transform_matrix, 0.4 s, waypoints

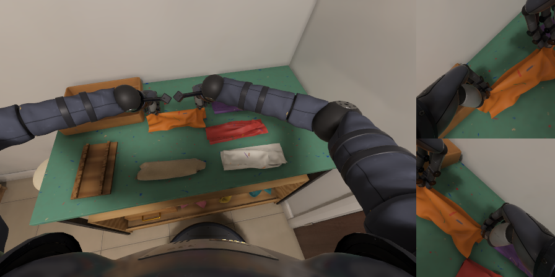R 612 37 859, 2 4 -100, 95 30 3, 0, tips 14 45 122, 18 57 126, 4 55 125, -13 50 122, -28 51 109. L 582 204 859, 3 -3 -100, -100 -2 -3, 0, tips 14 -46 122, 21 -54 126, 4 -52 125, -12 -47 122, -28 -49 109. Base. Head 0 58. Camera 119 0 1410, 53 0 -85, 0 -100 0
right matrix: -0.299 0.954 0.021 0.612 0.954 0.298 0.039 0.037 0.031 0.032 -0.999 0.859; gripper: 0.000; thumb: 0.014 0.045 0.122; index: 0.018 0.057 0.126; middle: 0.004 0.055 0.125; ring: -0.013 0.050 0.122; little: -0.028 0.051 0.109
left matrix: 0.021 -0.999 0.033 0.582 -0.999 -0.022 -0.030 0.204 0.031 -0.033 -0.999 0.859; gripper: 0.000; thumb: 0.014 -0.046 0.122; index: 0.021 -0.054 0.126; middle: 0.004 -0.052 0.125; ring: -0.012 -0.047 0.122; little: -0.028 -0.049 0.109
base: 0.000 0.000 0.000
head: 0.002 1.014

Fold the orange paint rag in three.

right matrix: -0.299 0.953 0.046 0.632 0.954 0.297 0.041 0.037 0.026 0.056 -0.998 0.844; thumb: 0.019 0.067 0.110; index: 0.020 0.037 0.118; middle: 0.005 0.047 0.121; little: -0.027 0.051 0.109
left matrix: 0.019 -0.998 0.061 0.597 -1.000 -0.021 -0.023 0.209 0.024 -0.060 -0.998 0.844; thumb: 0.020 -0.070 0.109; index: 0.019 -0.033 0.117; middle: 0.005 -0.046 0.121; little: -0.028 -0.050 0.109
base: 0.000 0.000 0.001
head: 0.003 1.013
